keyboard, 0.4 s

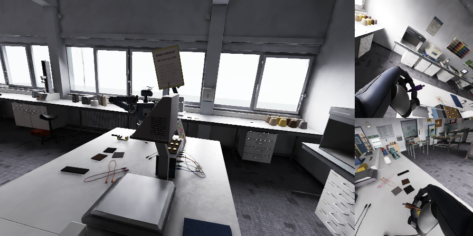R -516 417 1771, 45 72 -52, -80 6 -60, 1, tips 17 34 106, 20 56 108, 6 45 63, -10 43 56, -22 42 51. L 18 88 2198, 3 38 -92, -99 -10 -7, 1, tips 17 -35 106, 18 -57 108, 6 -45 62, -10 -43 56, -22 -42 51. Base. Camera 761, 2 25 97, 100 -7 0

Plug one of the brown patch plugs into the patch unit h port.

R> a39 r84 w45 k5 q11 l7 x1 L> x1
